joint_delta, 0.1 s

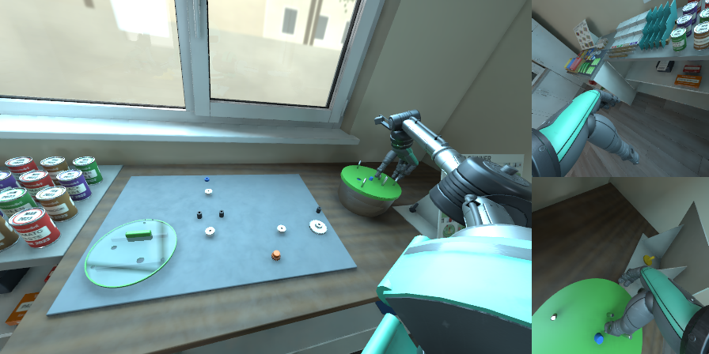R joints 89 84 -67 41 54 -87 69, 322 -827 132, 4 15 -99, -40 -90 -15, 81, tips 15 -1 124, 23 95 125, 6 95 125, -10 41 64, -22 39 57. L joints 0 61 45 135 56 -108 43, 388 429 212, 0 0 -100, -86 -51 0, 96, tips 15 12 123, 21 -106 124, 4 -106 125, -13 -107 122, -28 -104 102. Torso joints 182. Base. Head -39 25. Camera 163 -58 466, 61 -57 -55, -62 -78 13

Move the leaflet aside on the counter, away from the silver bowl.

R526497515498470476485501t500500500i500500500m500500500r500500501l500500501 B500500500
